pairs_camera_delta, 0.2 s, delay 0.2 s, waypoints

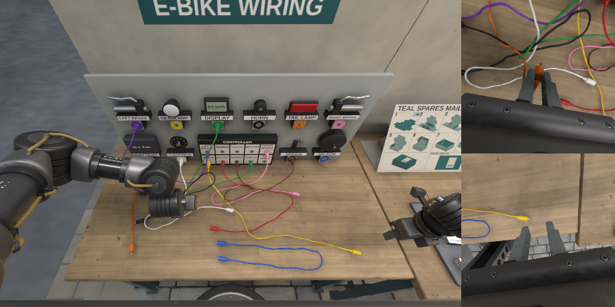R 489 245 624, -1 54 84, 99 -8 6, 28. L -162 172 737, 0 21 98, 100 0 0, 14. Base. Head 0 52. Camera 1595, 0 -62 -78

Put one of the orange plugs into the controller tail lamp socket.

R: position x=+0 y=+0 z=-1 rotation rx=+0.2 ry=-0.1 rz=+0.4 | L: rotation rx=-0.2 ry=+0.2 rz=+0.4 grip=-14 | base forward=+0 left=+0 turn_left=-5.5
